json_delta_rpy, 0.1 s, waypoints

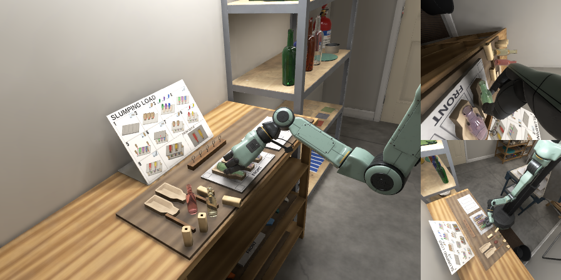R 655 6 56, 72 -7 -69, 10 100 0, 13, tips 20 33 148, 21 77 150, 8 54 76, -14 52 67. Base. Camera 219 786 697, 47 -73 -50, -86 -49 -10

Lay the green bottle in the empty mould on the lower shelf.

{"arm": {"position": {"x": -0.1, "y": -0.1, "z": 0.2}, "grip": 0.14, "thumb": {"thumb_x": 0.3, "thumb_y": -2.5, "thumb_z": 0.2}, "index": {"index_x": -0.1, "index_y": 2.0, "index_z": 0.2}, "middle": {"middle_x": 0.0, "middle_y": 0.0, "middle_z": -0.1}, "ring": {"ring_x": 0.0, "ring_y": 0.0, "ring_z": -0.1}}, "base": {"forward": -0.3, "left": 0.0, "turn_left": 0.0}}
